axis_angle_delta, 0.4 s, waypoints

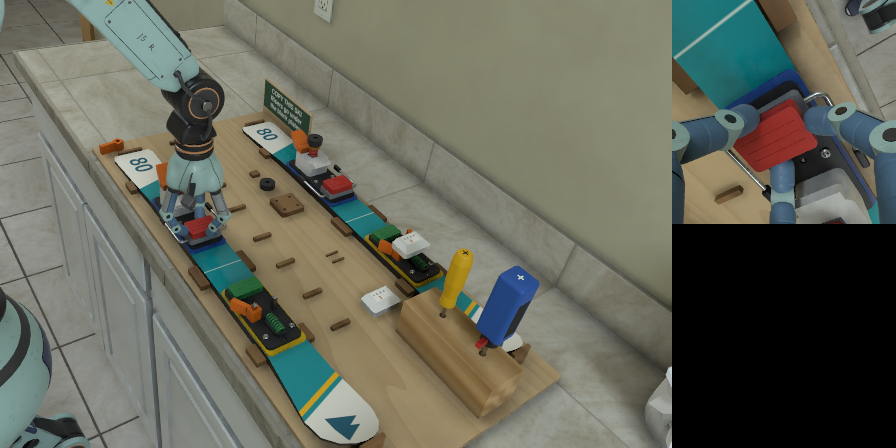R 346 -9 62, 1 -1 -100, -46 89 -2, 37, tips 0 -27 146, 21 11 145, -25 13 147. Base. Camera -25 -763 750, 53 58 -62, 80 -59 13

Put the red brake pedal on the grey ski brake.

position: 0.0 0.0 0.4; rotation: -0.41 -0.37 -0.83 0.2; gripper: 4.2; thumb: 0.0 -0.2 0.0; index: 0.3 0.1 0.0; middle: -0.2 0.1 0.0
base: 0.0 0.0 0.0
